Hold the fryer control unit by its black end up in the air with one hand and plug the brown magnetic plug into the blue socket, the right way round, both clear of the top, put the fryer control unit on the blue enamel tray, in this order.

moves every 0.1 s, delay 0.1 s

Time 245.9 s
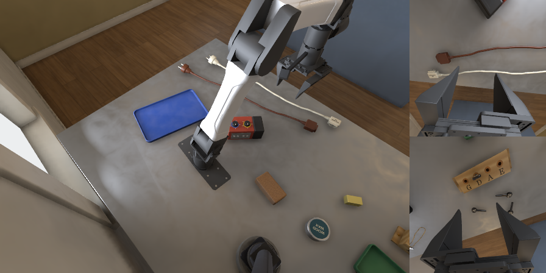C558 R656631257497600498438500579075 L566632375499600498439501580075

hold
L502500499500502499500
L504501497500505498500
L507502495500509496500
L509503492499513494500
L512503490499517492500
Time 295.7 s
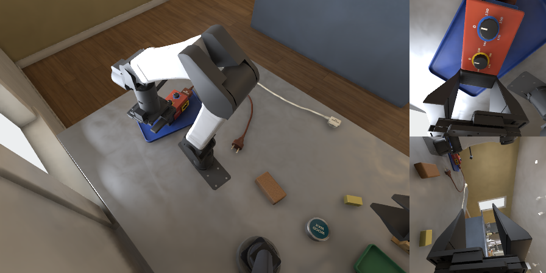C558 R593615286443499582496400496060 L464650361492600501582508444069

L499498501
L499495502501500501500
L499490501
L499481501
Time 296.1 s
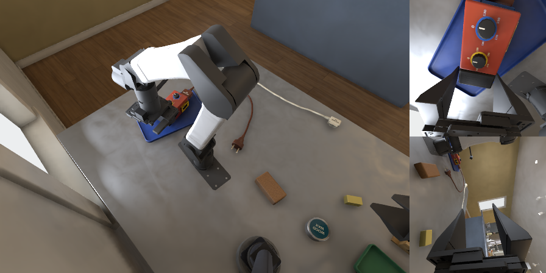C558 R593615286443499582496400496060 L465650361492600501582507444075

L499472502
L499463502
L500456501
L502452501
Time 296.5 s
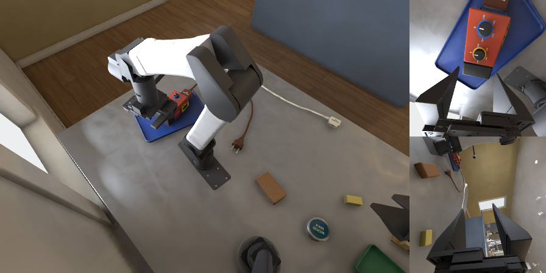C558 R593615286443499582496400496060 L465643361492600501582507444075

L503452500500500500500
L503461499
L502473499
L501486500
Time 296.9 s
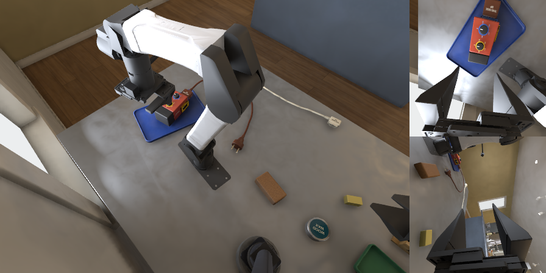C558 R593615286443499582496400496060 L465624361491600501582508444075

hold
hold
hold
hold
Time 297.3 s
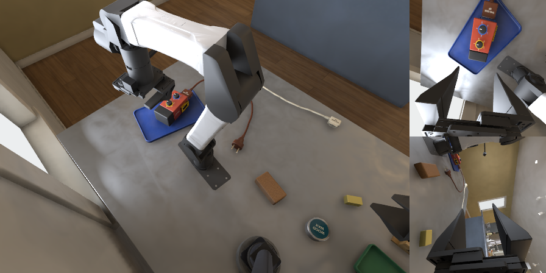C558 R593615286443499582496400496060 L466621361492600501582507444075

hold
hold
hold
hold
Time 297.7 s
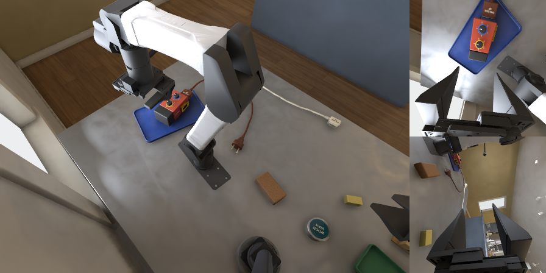C558 R593615286443499582496400496060 L466621361492600501582507444075

hold
hold
hold
hold
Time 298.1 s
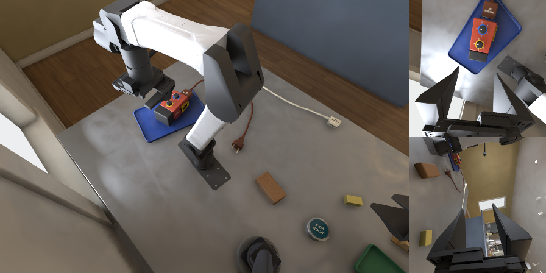C558 R593615286443499582496400496060 L466621361492600501582507444075

done
